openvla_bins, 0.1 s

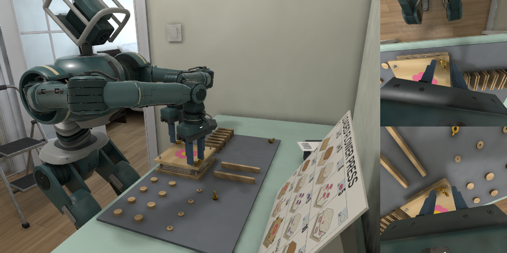R 17 99 901, 4 94 33, -68 27 -69, 39. L -46 41 1063, 4 94 33, 68 -27 68, 37. Base. Camera 1232, -4 -94 -33

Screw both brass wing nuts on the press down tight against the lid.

128 128 128 128 128 128 60 128 128 128 128 128 128 60 128 128 128
